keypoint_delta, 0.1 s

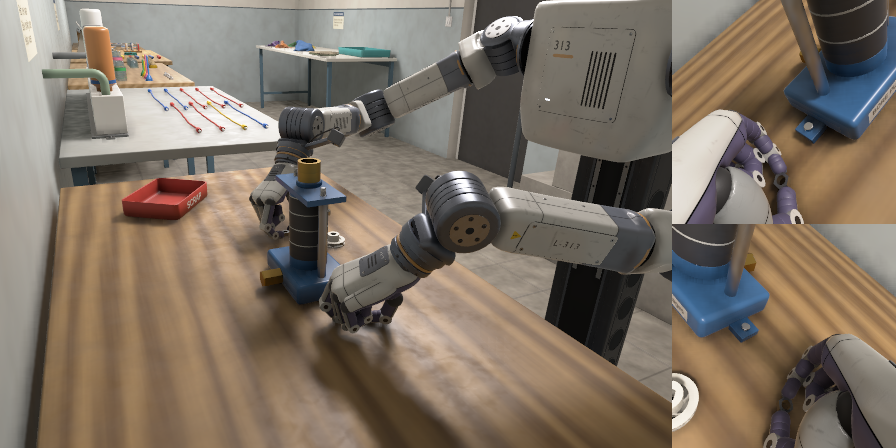R -84 379 846, 17 98 -13, -64 0 -77, 6, tips 18 32 106, 18 60 108, 6 45 63, -10 43 56, -22 42 51. L 40 380 568, 0 98 21, 100 0 1, 5, tips 17 -32 106, 18 -60 108, 6 -45 63, -10 -44 56, -22 -42 51. Base. Camera 1136, 1 38 92, 100 -3 0

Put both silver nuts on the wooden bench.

R500482500506501507494501493t500495501i499507500m500498506r500498504l501499504 L500482500510500499491500499t500505500i499493499m500501506r500502504l500501503 B500500500
